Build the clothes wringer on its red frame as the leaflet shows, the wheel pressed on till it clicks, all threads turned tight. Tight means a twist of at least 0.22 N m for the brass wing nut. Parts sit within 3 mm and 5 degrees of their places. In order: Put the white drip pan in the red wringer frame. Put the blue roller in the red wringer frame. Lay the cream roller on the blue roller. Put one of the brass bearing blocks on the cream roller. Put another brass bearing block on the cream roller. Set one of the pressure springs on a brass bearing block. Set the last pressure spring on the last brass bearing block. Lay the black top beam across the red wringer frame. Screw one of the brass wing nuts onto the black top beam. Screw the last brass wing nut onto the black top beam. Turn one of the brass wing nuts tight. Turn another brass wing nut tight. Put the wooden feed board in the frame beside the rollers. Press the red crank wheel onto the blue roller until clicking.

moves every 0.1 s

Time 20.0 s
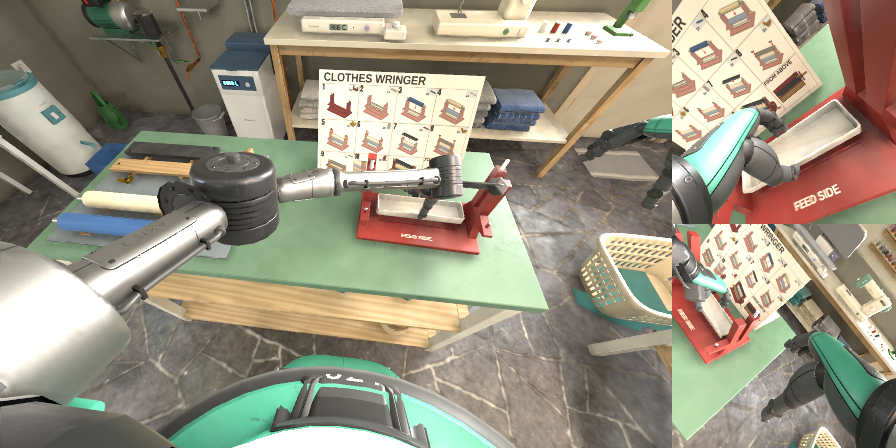C555 R619571327499600500474500597096t515488623i521606624m504606625r487607622l472604602e626526221 L552621352499600500484500401053t516486625i524418625m506418625r490457556l478458551e468555302 E506550

L500512499
L499510500
L500507500
hold
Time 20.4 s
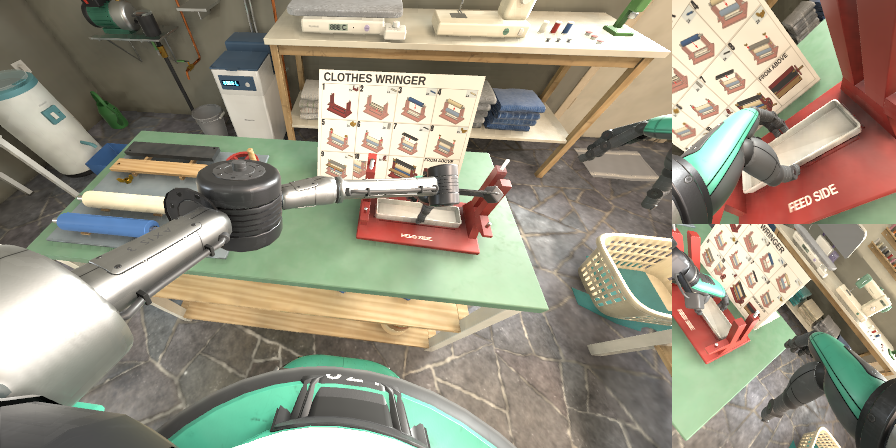C555 R619571327499600500474500597096t515488623i521606624m504606625r487607622l472604602e626526221 L551625352499600501484501401053t516486625i524418625m506418625r490457556l478458551e469557301 E506550

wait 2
Lt500491499i500505500m500504499
L500499499t499500500i500501500m500501500
Lt500501500i500499500m500499500
L500499500t500501500i500498500m500498500
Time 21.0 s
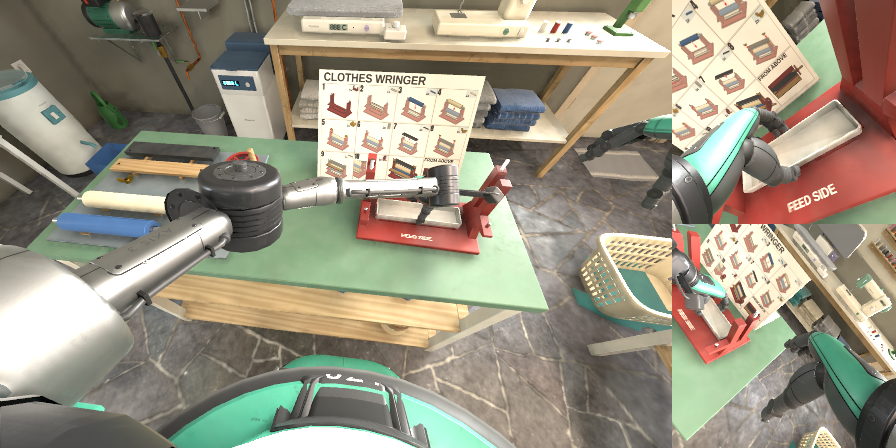C555 R619571327499600500474500597096t515488623i521606624m504606625r487607622l472604602e626526221 L552625352499600501484501401055t515488625i524417626m506417626r490457556l478458551e469557301 E506550

Lt500501500i500497500m500498500
Lt500502500i500497500m500497500
Lt500508500i500495500m500495500r500502503l500500502
Lt500506500i500497500m500496500r500501503l500501503
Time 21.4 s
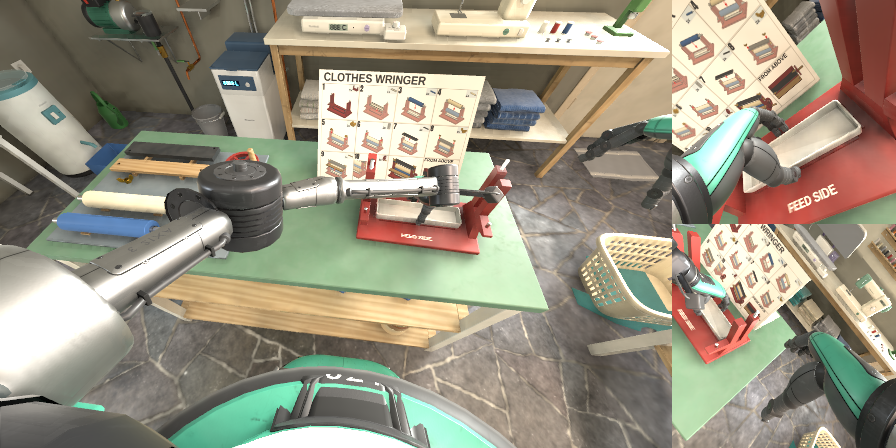C555 R619571327499600500474500597096t515488623i521606624m504606625r487607622l472604602e626526221 L552625352499600501484501401062t515491625i524414626m506414626r490457557l478458551e469557301 E506550

Lr500502507l501502506
L500493500
L499480500r500500504l500500503
L498463500r500501504l500501503
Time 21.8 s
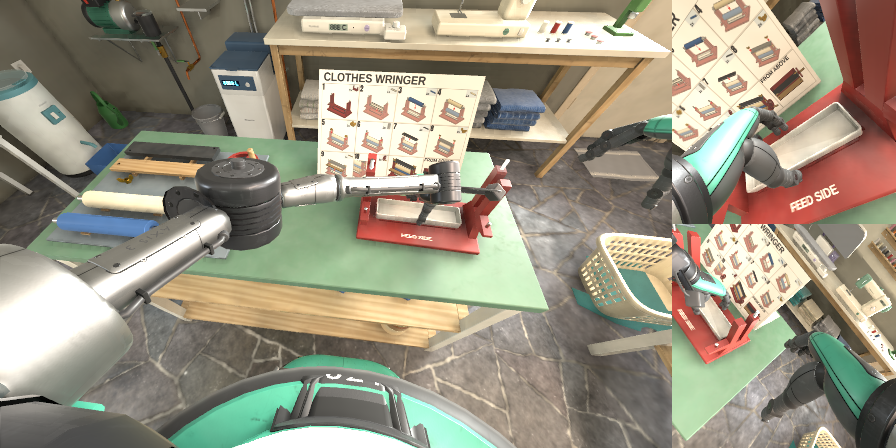C555 R619571327499600500474500597096t515488623i521606624m504606625r487607622l472604602e626526221 L552622352499600501484501401068t515495625i524412626m506411626r490459563l479460557e468555302 E506550

L495449500t500495500i500502500m500503500r500501502e488477513
L490441500t500499500m500502500r500501502
L484440499t500498500i500501500
L476444498t500491500i499505500m500505499r500500498l500499499
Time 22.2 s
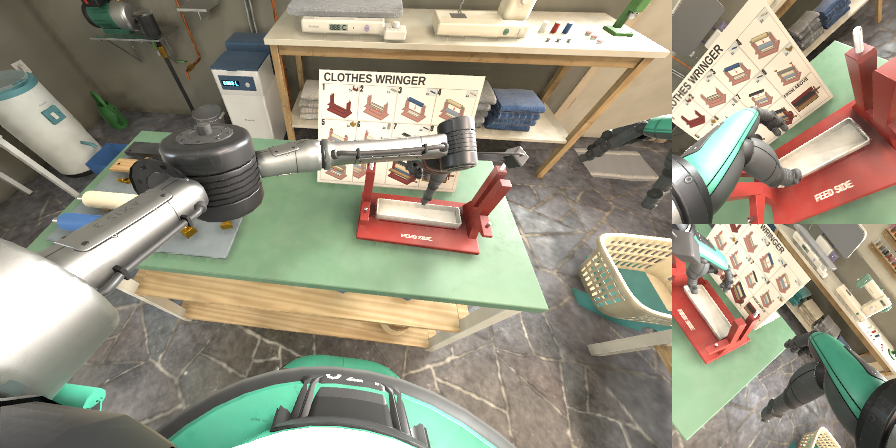C555 R619571327499600500474500597096t515488623i521606624m504606625r487607622l472604602e626526221 L548600352499600501484501401064t515493625i524413626m506413626r490460566l478461559e461547307 E506550

L466449499t500499500i500501500m500501500r500499500l500499500
L456456499499499500500t500493500i500504500m500504500r500500499l501499499e457482509
L448463498t500503500i500499500m500499501r500500501l501500501e450484506
L442472497m500499500e444490501
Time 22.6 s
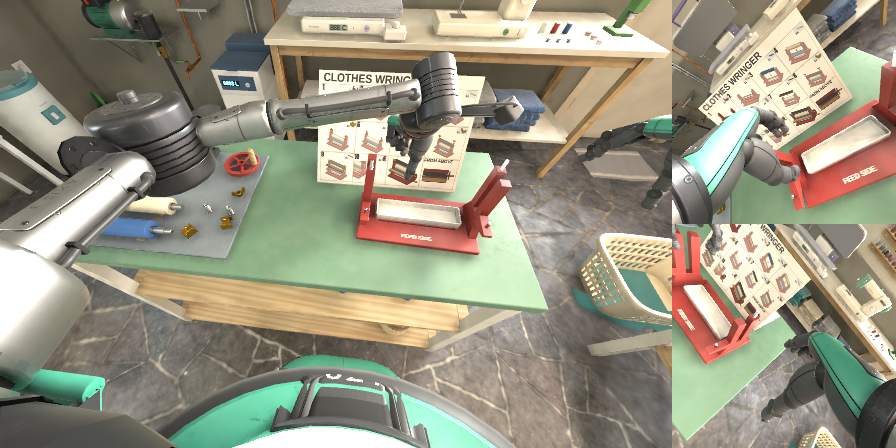C555 R619571327499600500474500597096t515488623i521606624m504606625r487607622l472604602e626526221 L532582351500600501485501401055t515487625i524417626m506417625r490460565l479460559e444540310 E506550

L438480497e442494496
L435487498e440497490
L434493498e440498485
L434500497499499501500e441500479
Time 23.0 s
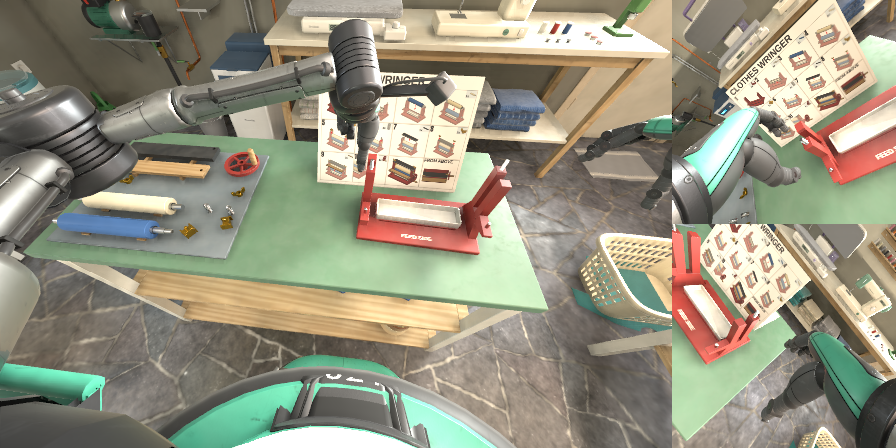C555 R619571327499600500474500597096t515488623i521606624m504606625r487607622l472604602e626526221 L507576350500600501486501401060t515490625i523415626m506415625r490460566l479461559e420538307 E506550

L434504497e442500474
L434506497e444499468
L434509497
L435510497
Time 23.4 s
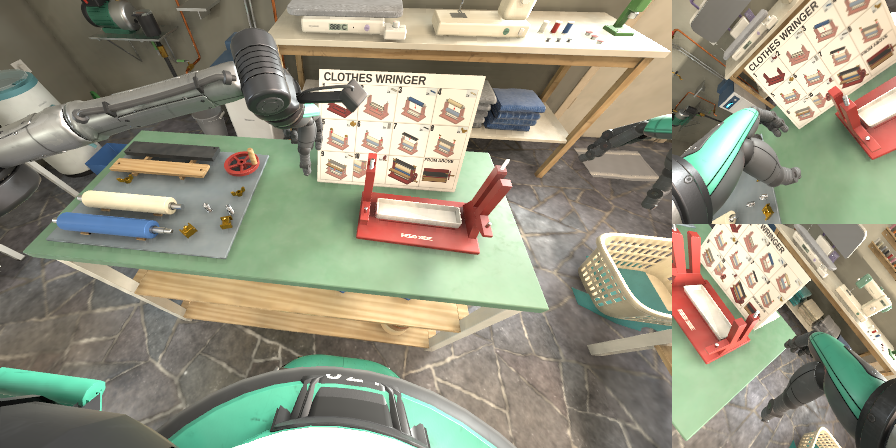C555 R619571327499600500474500597096t515488623i521606624m504606625r487607622l472604602e626526221 L481578349499600501486501401060t515490625i523415626m506415625r490460566l479461559e398538294 E506550

L436513496
L436514497499499500500
L437515497
L437516497
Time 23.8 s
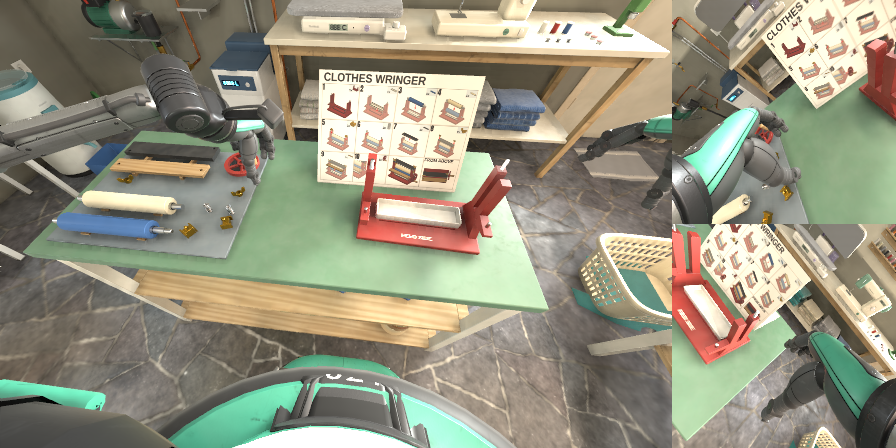C555 R619571327499600500474500597096t515488623i521606624m504606625r487607622l472604602e627526221 L455583347499600500487500401060t515490625i523415626m506415625r490460566l479461559e381537275 E506550

L438517497
L438517497
L438517497
L438517498
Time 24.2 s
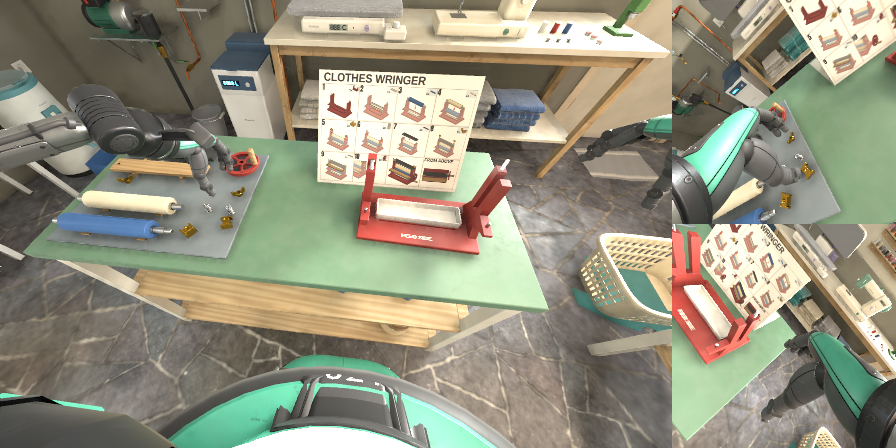C555 R619571327499600500474500597096t515488623i521606624m504606625r487607622l472604602e627526221 L430590346499600500487500401060t515490625i523415626m506415625r490460566l479461559e373532257 E506550

L439517498
L439518498
L438518498
L438517498e497496482
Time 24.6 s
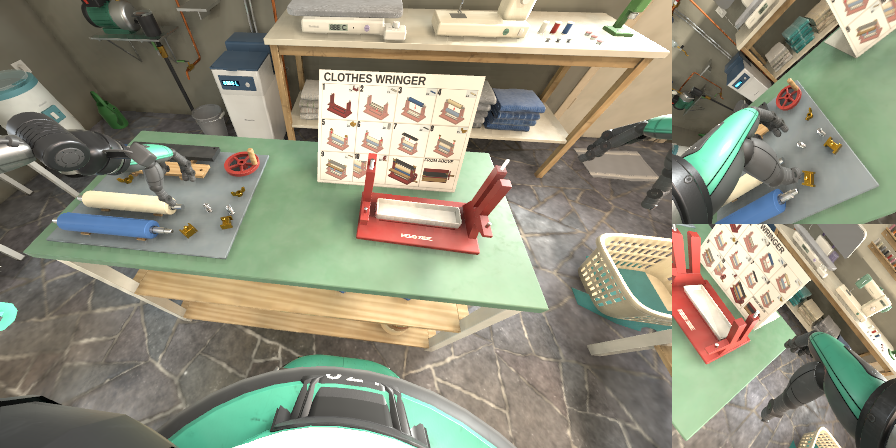C555 R619571327499600500474500597096t515488623i521606624m504606625r487607622l472604602e626526221 L405597345499600500487500401060t515490625i523415626m506415625r490460566l479461559e370527246 E506550

L438517497
L438517498500499500500
L437518497
L438517498
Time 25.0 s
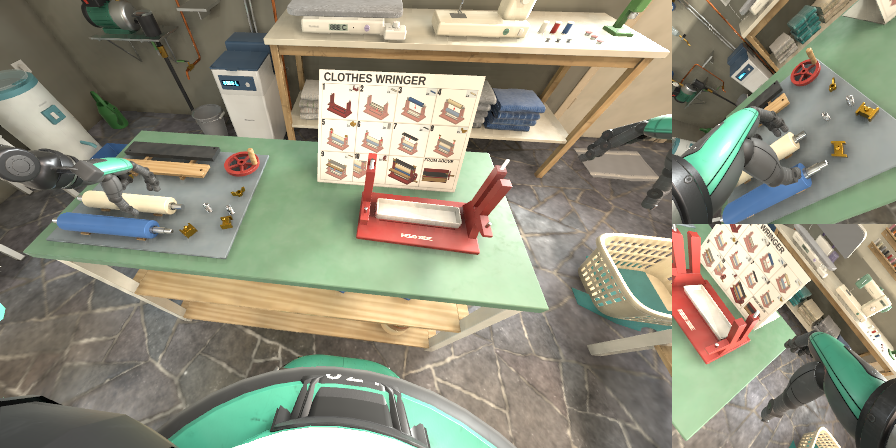C555 R619571327499600500474500597096t515488623i521606624m504606625r487607622l472604602e627526221 L380604344499600499488499401060t515490625i523415626m506415625r490460566l479461559e370526242 E506550

L438517497
L441517497
L446515498
L456511499
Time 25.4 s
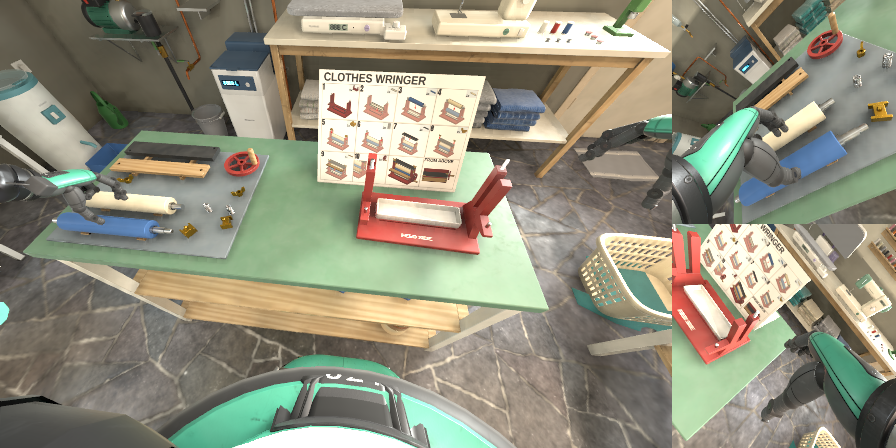C555 R619571327499600500474500597096t515488623i521606624m504606625r487607622l472604602e627526221 L357611342499600499488499401060t515490625i523415626m506415625r490460566l479461559e370528245 E506550

L468508498
L481504499
L492502499
hold
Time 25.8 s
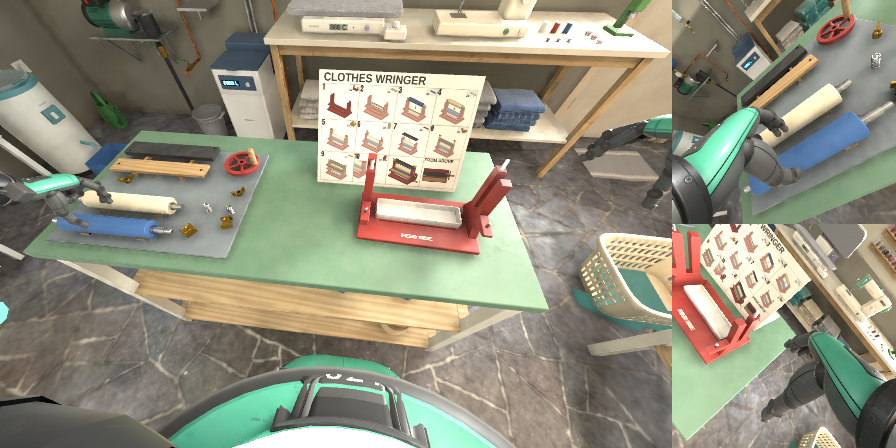C555 R619571327499600500474500597096t515488623i521606624m504606625r487607622l472604602e627526221 L347613342499600499488499401060t515490625i523415626m506415625r490460566l479461559e371530248 E506550

hold
hold
L499507498500499500500
L498515497
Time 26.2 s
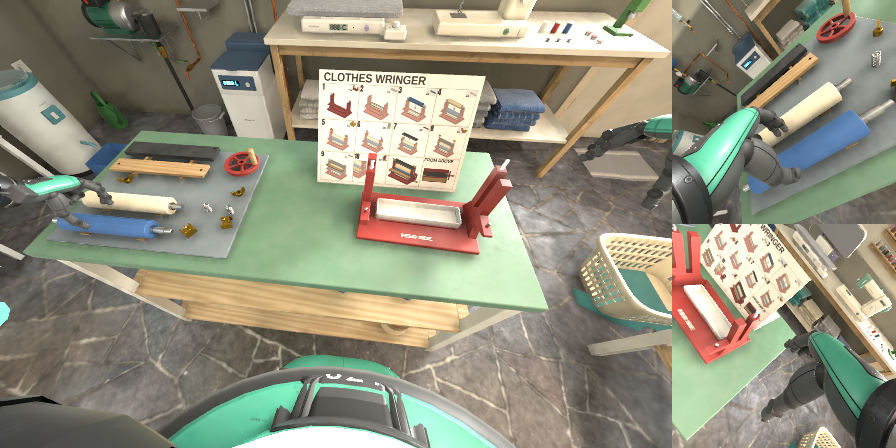C555 R619571327499600500474500597096t515488623i521606624m504606625r487607622l472604602e626526221 L347615341499600499488498401060t515490625i523415626m506415625r490460566l479461559e371530248 E506550

L498521497
L498521498
L499520499
L499517499t500498500i500502500m500503500
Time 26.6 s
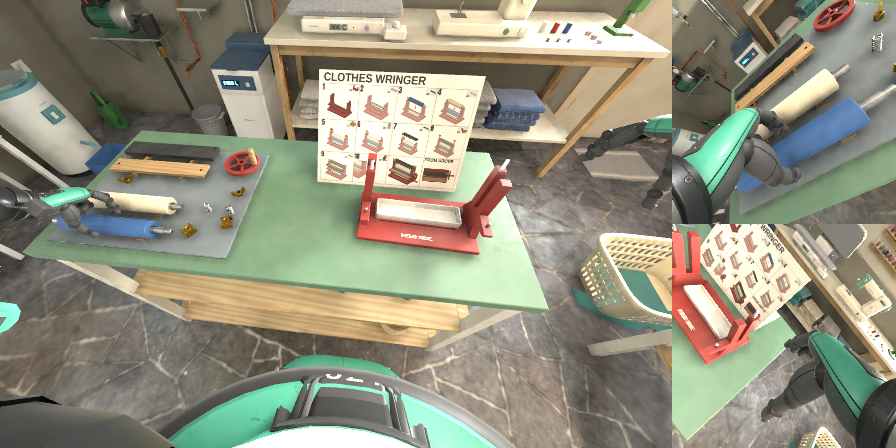C555 R619571327499600500474500597096t515488623i521606624m504606625r487607622l472604602e627526221 L346623341499600499488499401060t515490625i523415626m506415625r490460566l479461559e371533251 E506550

L500511500t500496500i500504500m500505500
Li500504500m500505500
L500500500t500496500i500505500m500505500
Lt500497500i500505500m500505500
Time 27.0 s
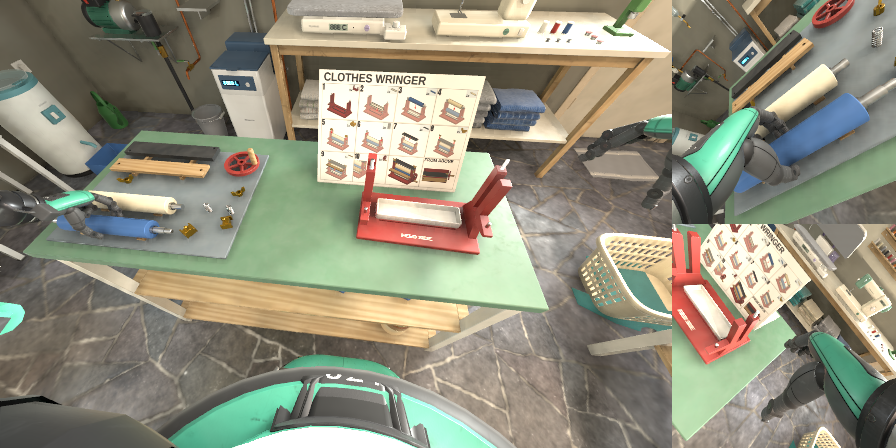C555 R619571327499600500474500597096t515488623i521606624m504606625r487607622l472604602e627526221 L346625340499600499488499401050t515486625i523421626m506421625r490460566l479461559e372534253 E506550

L500500500t500496500i500505500m500505500
Lt500496500i500505500m500501500
Lt500496500i500500499
Lt500495499i500503499m500504499
Lt501481496i499510498m500511497r500500498l500500498
Lt502469491i499518497m500518495r500500497
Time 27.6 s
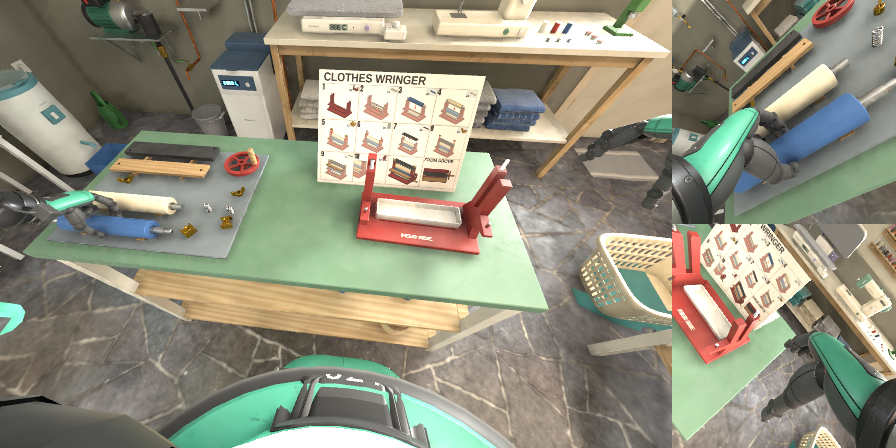C555 R619571327499600500474500597096t515488623i521606624m504606625r487607622l472604602e627526221 L346625341499600499488499401043t515482624i524423625m506423625r490460566l479461559e372534253 E506550

Lt503465489i498520496m499519494l500500497
Lt503464488i498521495m499520493r500500497
Lr500500497l501499498
Lr500500497l501499498
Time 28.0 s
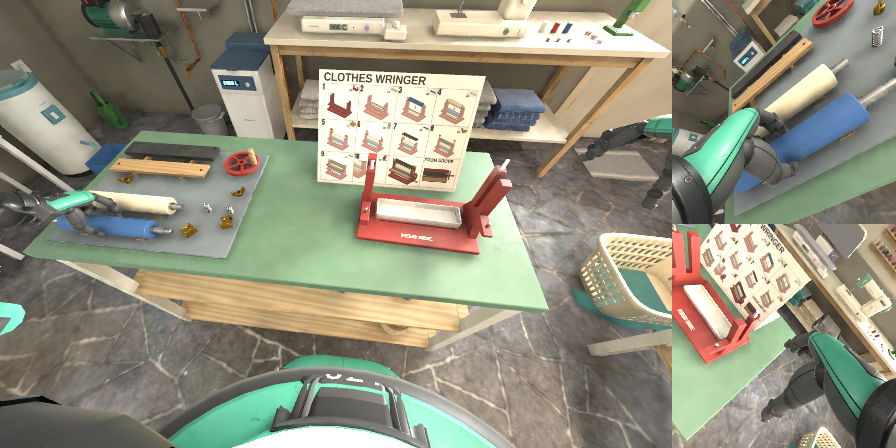C555 R619571327499600500474500597096t515488623i521606624m504606625r487607622l472604602e626526221 L346625341499600499488499401041t515481624i523424625m506424625r490460561l479460556e372534253 E506550

L500497500r500500497l500499498
L502486502
L506473503r500499497l500500498
L515460504501500500500
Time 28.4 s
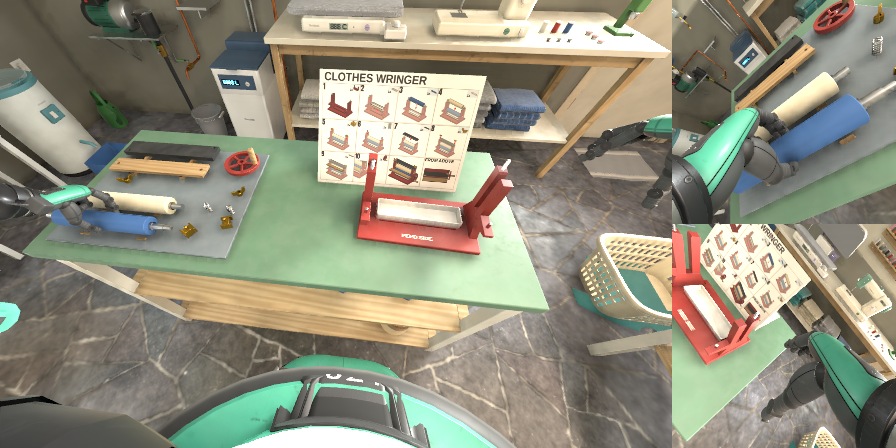C555 R619571327499600500474500597096t515488623i521606624m504606625r487607622l472604602e627526221 L348620341498600498488498401041t515481625i523425625m506425625r491459558l479460553e372532251 E506550

L526454502m499519494l500499498
L540455502500501500500
L551460501r499499499l500499499
L558467502e499492485
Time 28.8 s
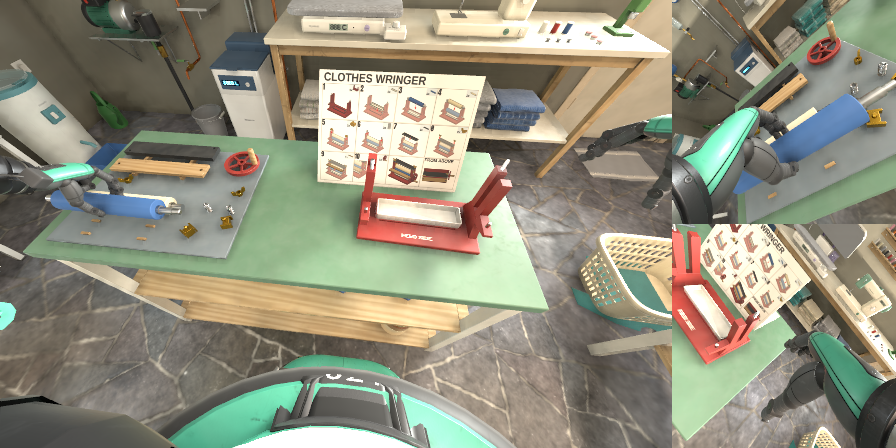C555 R619571327499600500474500597096t515488623i521606624m504606625r487607622l472604602e627526221 L365604342498600499488499401041t515481625i523425625m506425625r490459557l478458552e370526242 E506550

L560470502e500495491
L561472503r500498499l500500499e500497497
L562475502e500500501
L563475503
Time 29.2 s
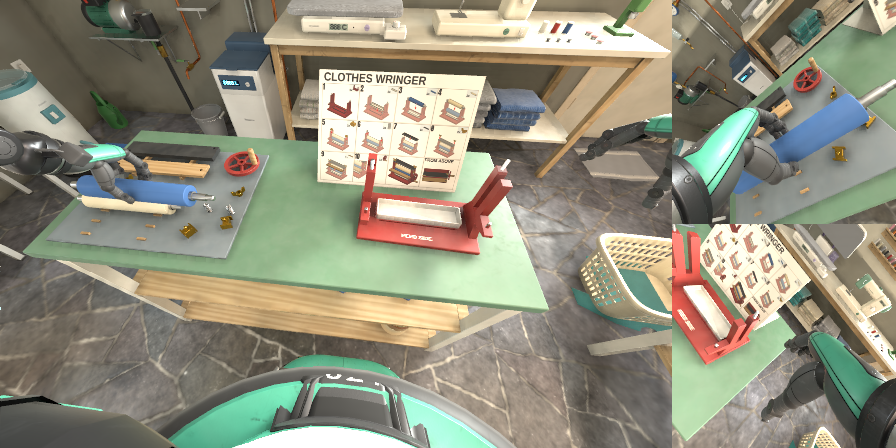C555 R619570327499600500475500597096t515488623i521606624m504606625r487607622l472604602e627525221 L389594344498600499488499401041t515481625i523425625m506425625r490457556l478458551e370525240 E506550

L564478502500501499500
L563478502
L563479502
L562479502500500500500
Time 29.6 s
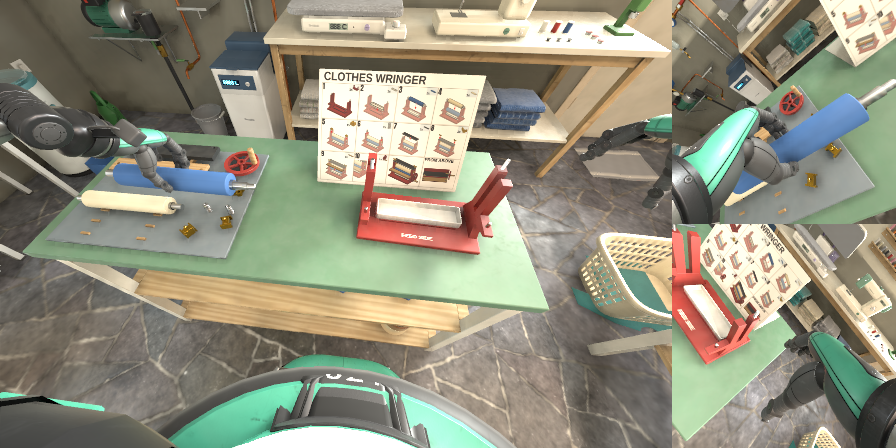C555 R619571327499600500474500597096t515488623i521606624m504606625r487607622l472604602e627526221 L414587345499600499487499401041t515481625i523425625m506425625r490457556l478458551e371527246 E506550

L562480502
L562481502
L562482502
L563482503e517510547
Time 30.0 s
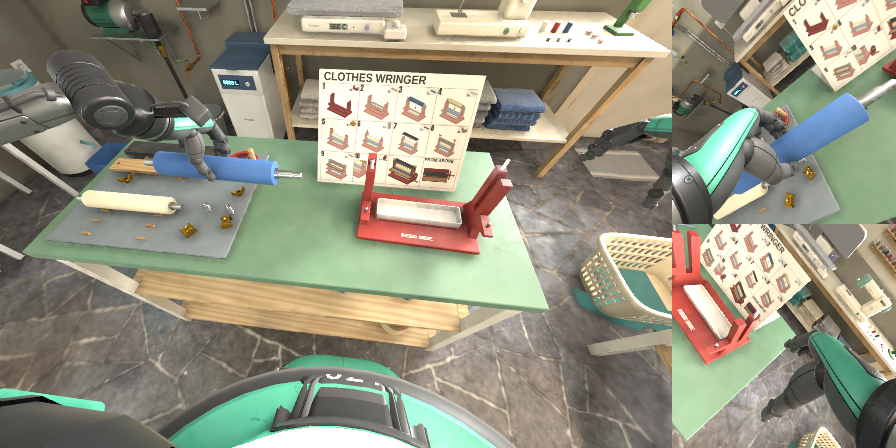C555 R619571327499600500474500597096t515488623i521606624m504606625r487607622l472604602e627526221 L439580346499600499487499401041t515481625i523425625m506425625r490457556l478458551e374532260 E506550

L564482503
L564482503500501500500
L564483502
L564483502
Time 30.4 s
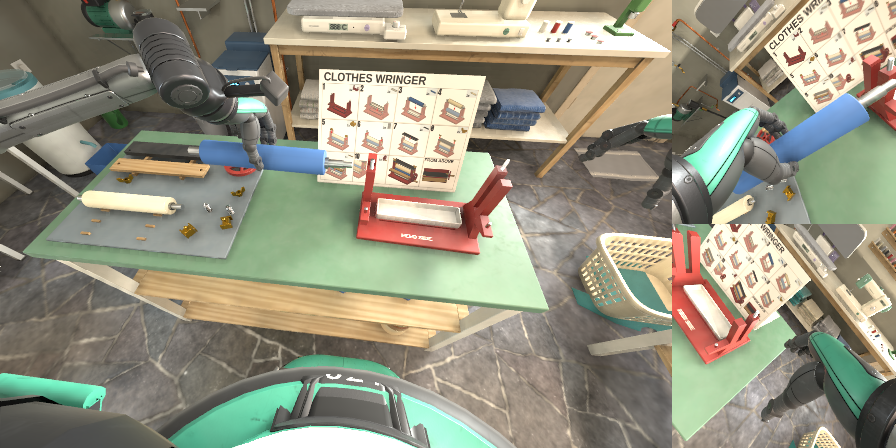C555 R619571327499600500475500597096t515488623i521606624m504606625r487607622l472604602e627526221 L464575348499600499487499401041t516481625i523425625m506425625r490457556l478458551e385536281 E506550

L565483502e543503547
L565484502501501499500e548499543
L565485503e551496539
L564486502500501500500e555495535
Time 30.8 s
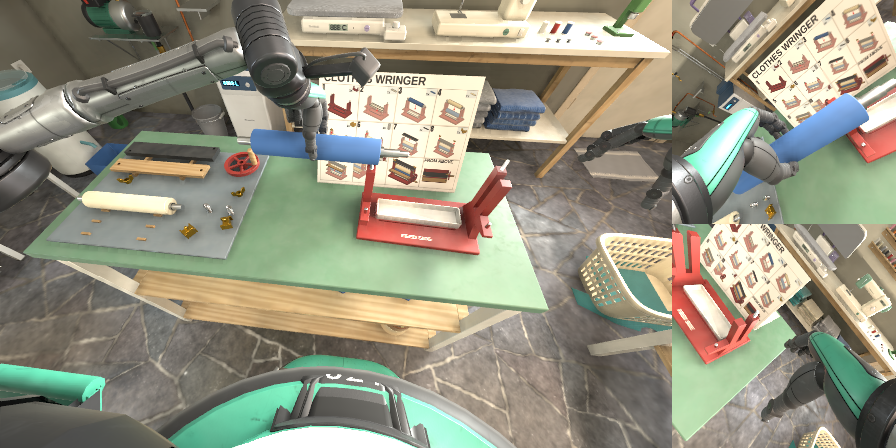C555 R619571327499600500474500597096t515488623i521606624m504606625r487607622l472604602e627525221 L491570350500600500486500401041t516481625i523425625m506425625r490457556l478458551e404536299 E506550

L564486502e558494530
L565486502e560493524
L565487502e560493518
L565489502501501499500e561491513
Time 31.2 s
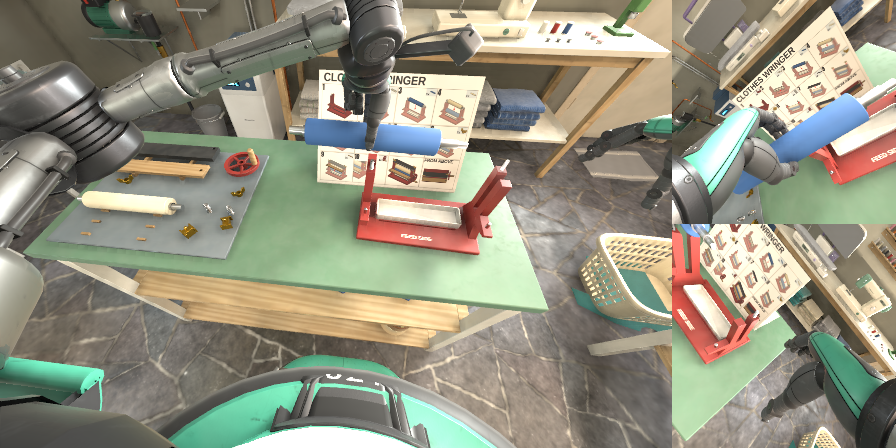C555 R619571327499600500475500597096t515488623i521606624m504606625r487607622l472604602e626526221 L517566351499600499485499401041t516481625i523425625m506425625r490457556l478458551e428534309 E506550

L565492502e561492507
L565495503e563492502
L563500503e561493496
L554508502e552494493
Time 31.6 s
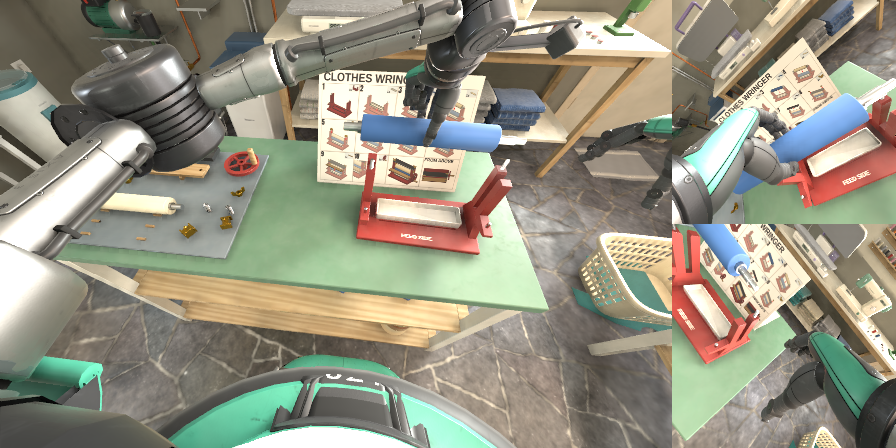C555 R619571327499600500474500597096t515488623i521606624m504606625r487607622l472604602e626526221 L542566352499600499485499401041t516481625i523425625m506425625r490457556l478458551e453531310 E506550

L542515501e539491492
L524525500t502464488i498520496m500519494e521493495
L510532501e508500498
L500531501e499507500
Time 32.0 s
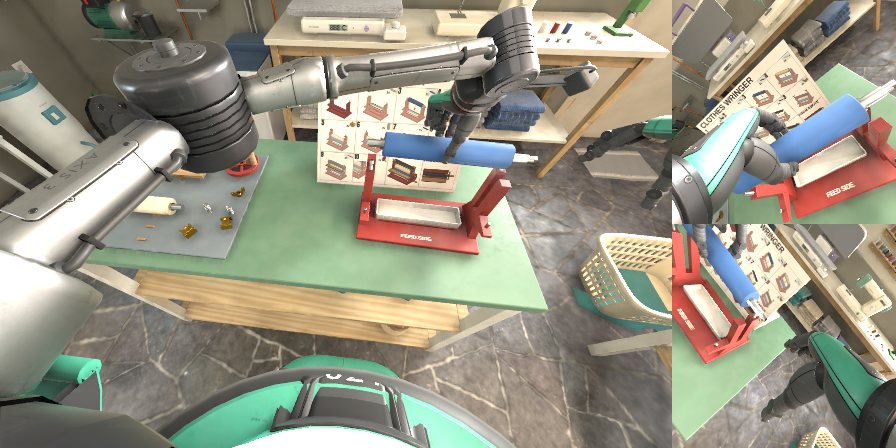C555 R619571327499600500474500597096t515488623i521606624m504606625r487607622l472604602e626526221 L552577353499600500485499401041t515481625i523425626m506425625r490457556l478458551e464529308 E506550

L498524501e500509501
L499511500
hold
hold
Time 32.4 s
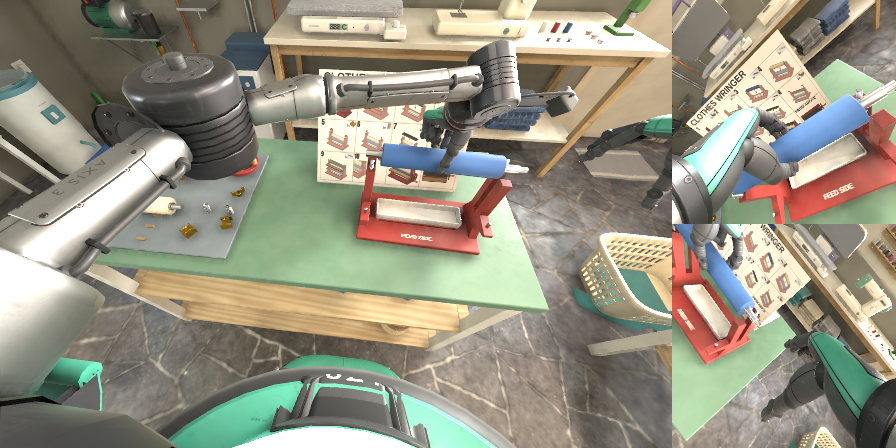C555 R619571327499600500474500597096t515488623i521606624m504606625r487607622l472604602e626526221 L552582353500600500484500401041t515481625i523425626m506425626r490457556l478458551e464532308 E506550

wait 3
L499497499
L499496499
hold
hold
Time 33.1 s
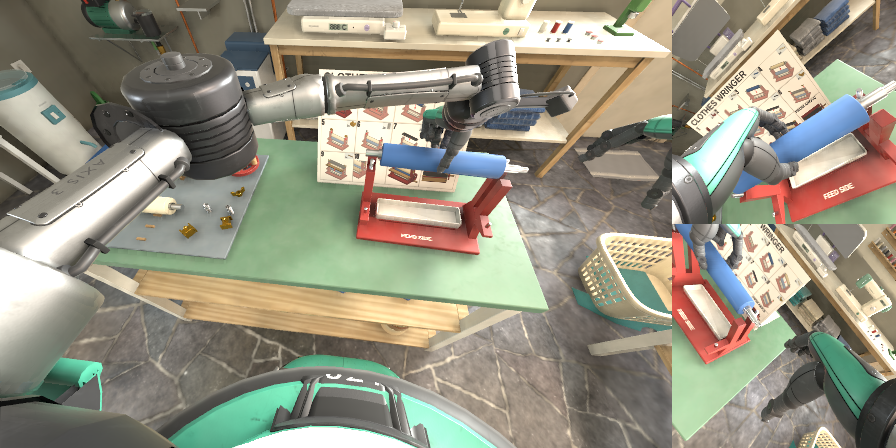C555 R619571327499600500474500597096t515488623i521606624m504606625r487607622l472604602e626526221 L551582353500600500484500401041t515481625i523425626m506425626r490457556l478458551e464532308 E506550

hold
L499499499
L498501498500501498500
L498504498
L499505499
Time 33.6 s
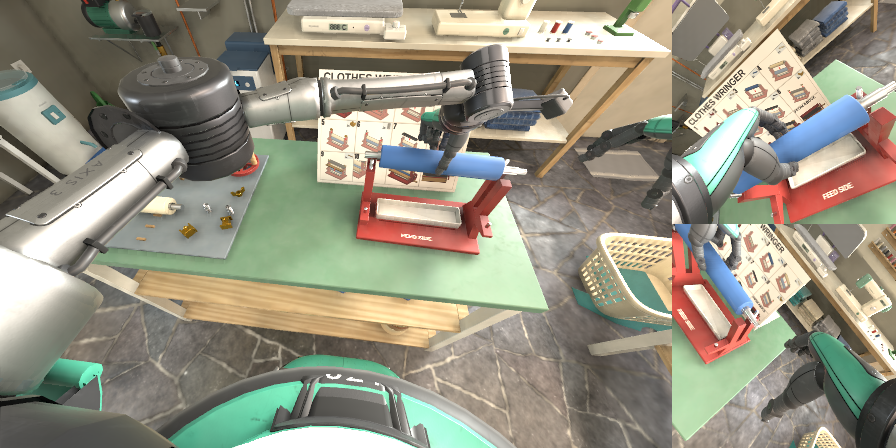C555 R619571327499600500474500597096t515488623i521606624m504606625r487607622l472604602e626526221 L551583352501600500484500401041t515481625i523425626m506425626r490457556l478458551e462533308 E506550

L500506499
L500507499
L500507499
L500505499
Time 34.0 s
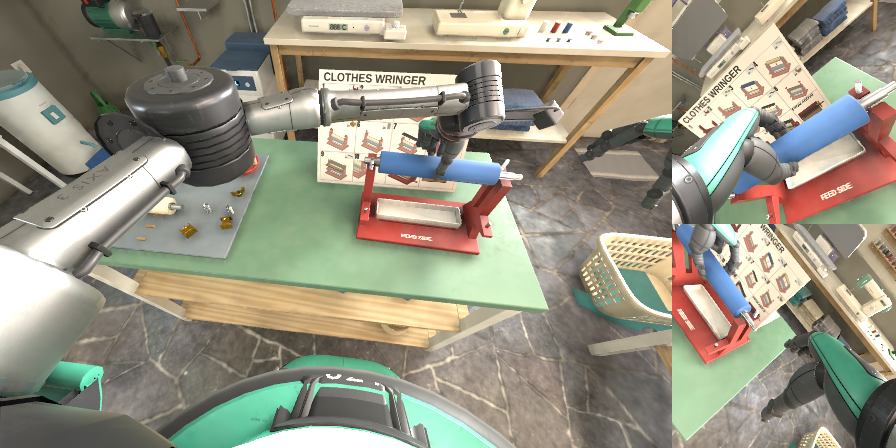C555 R619571327499600500474500597096t515488623i521606624m504606625r487607622l472604602e626526221 L551587352501600500484500401041t515481625i523425626m506425626r490457556l478458551e462535308 E506550

L500502499
hold
hold
hold
hold
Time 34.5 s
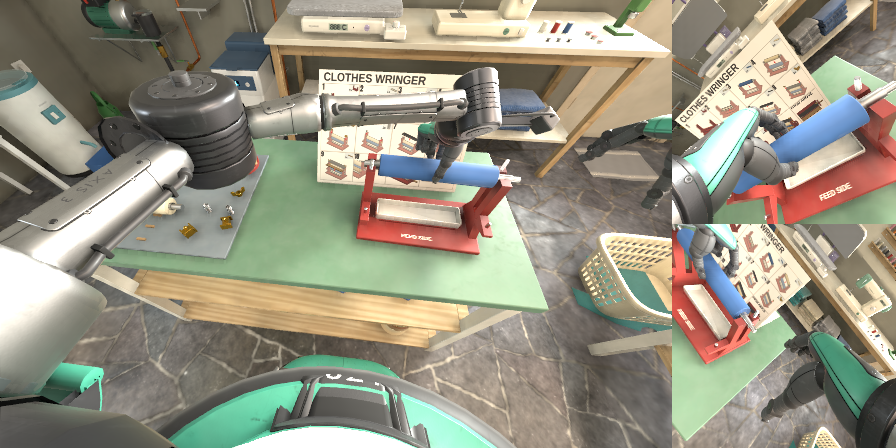C555 R619571327499600500474500597096t515488623i521606624m504606625r487607622l472604602e626526221 L551589352501600500484500401041t515481625i523425626m506425626r490457556l478458551e463535308 E506550

L499508500
L499520500
L499532499
L500534499e503524495
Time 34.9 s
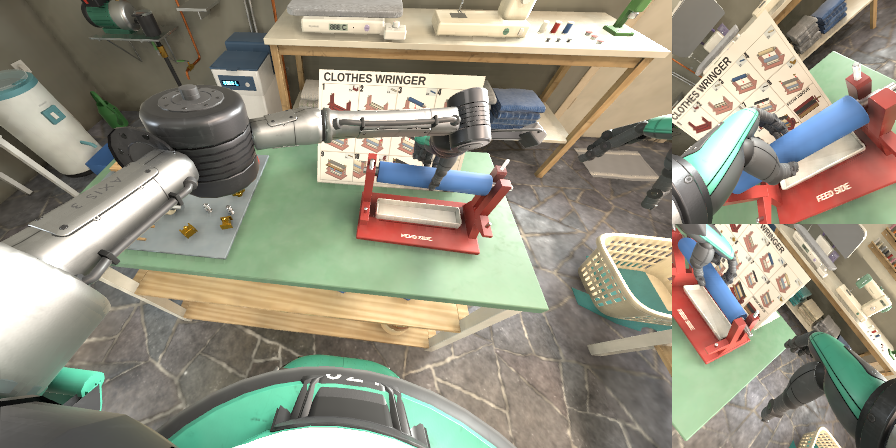C555 R619571327499600500474500597096t515488623i521606624m504606625r487607622l472604602e626526221 L551596352501600500483500401041t515481625i523425626m506425626r490457556l478458551e463539308 E506550

L500536499e503525494
L500534499
L499529500
L500522500t501472492i499515496m500515495e502519494
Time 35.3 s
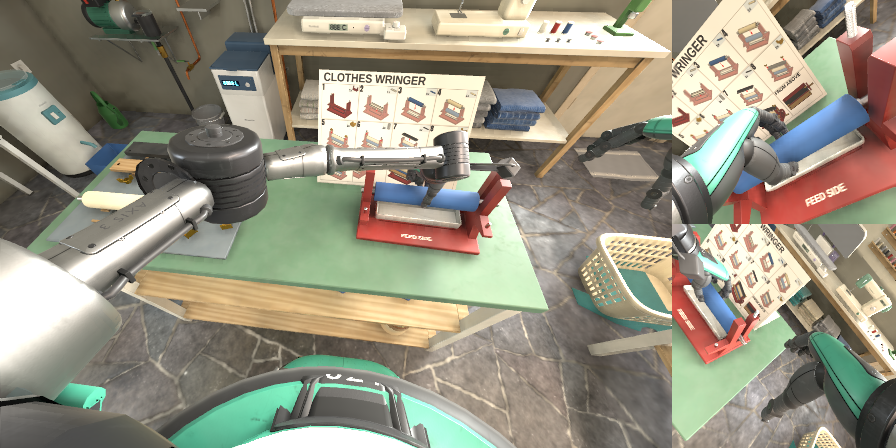C555 R619571327499600500474500597096t515488623i521606624m504606625r487607622l472604602e626526221 L551611352501600499483500401041t515481625i523425626m506425626r490457556l478458551e464548305 E506550

L500512499t500490499i500505500m500505499
L500505499t500501500i500499500m500499500
Lt500501500i500498500m500498500
Lt500501500i500498500m500498500
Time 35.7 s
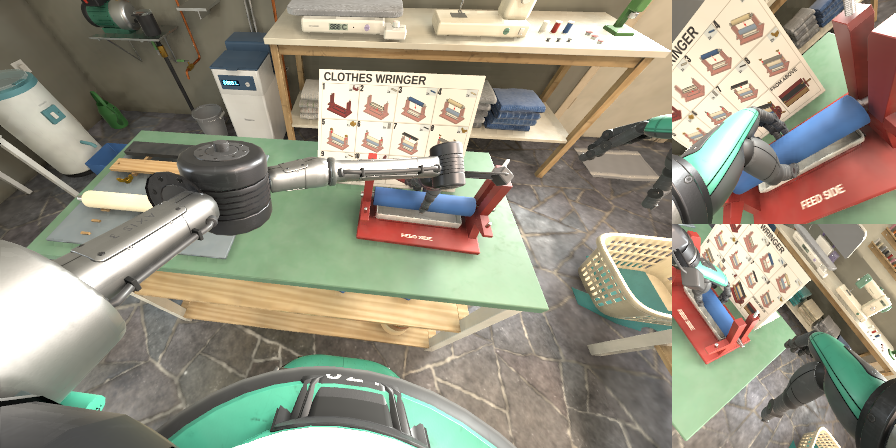C555 R619571327499600500474500597096t515488623i521606624m504606625r487607622l472604602e626526221 L551615352501600500484500401046t515484625i523424626m506423626r490457556l478458551e465552304 E506550

Lt500501500i500498500m500498500
Lt500505500i500495500m500495500r500501501l500501501
Lt500507500i500492500m500492500r500501502
L499500500t500505500i500495500m500495500r500502506l501502505
